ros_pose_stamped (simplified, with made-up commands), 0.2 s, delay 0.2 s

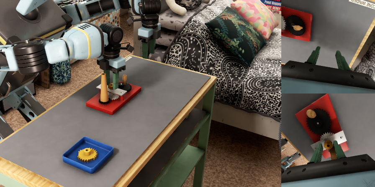R 518 24 886, 0 0 -100, 97 -24 0, 36. L 561 248 941, -1 0 -100, 1 100 0, 51. Base. Camera 1229 -1043 1592, -41 76 -50, 87 49 2
right_pose: {position: {x: 0.5184, y: 0.0239, z: 0.8856}, orientation: {x: -0.787, y: -0.618, z: 0.002, w: 0.001}}
right_gripper: {position: 0.0359}
left_pose: {position: {x: 0.5609, y: 0.2479, z: 0.9411}, orientation: {x: -0.006, y: -1.000, z: -0.002, w: 0.005}}
left_gripper: {position: 0.0508}
base: {forward: 0.0000, left: 0.0000, turn_left: 0.000}

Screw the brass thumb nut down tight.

right_pose: {position: {x: 0.5188, y: 0.0236, z: 0.8861}, orientation: {x: -0.442, y: -0.897, z: 0.002, w: 0.000}}
left_pose: {position: {x: 0.5611, y: 0.2478, z: 0.9415}, orientation: {x: -0.006, y: -1.000, z: -0.001, w: 0.004}}
base: {forward: 0.0001, left: 0.0001, turn_left: 0.000}
